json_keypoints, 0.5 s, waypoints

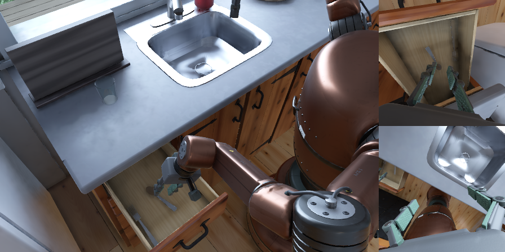R 479 -199 1221, 0 0 -100, 0 -100 0, 138. L 646 266 841, 37 -1 -93, 88 32 35, 34. Camera 521 662 1693, 7 -61 -79, -99 -11 0
{"right": {"points": [478.9, -199.1, 1341.5, 478.9, -120.0, 1221.5, 478.8, -278.0, 1221.4]}, "left": {"points": [601.4, 267.9, 952.7, 669.8, 274.8, 850.6, 621.7, 257.7, 831.7]}}

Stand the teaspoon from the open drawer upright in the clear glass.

{"right": {"points": [479.1, -198.7, 1340.9, 479.1, -119.7, 1220.9, 479.0, -277.7, 1220.9]}, "left": {"points": [633.7, 263.4, 945.7, 655.3, 287.6, 827.0, 623.2, 243.7, 824.7]}}
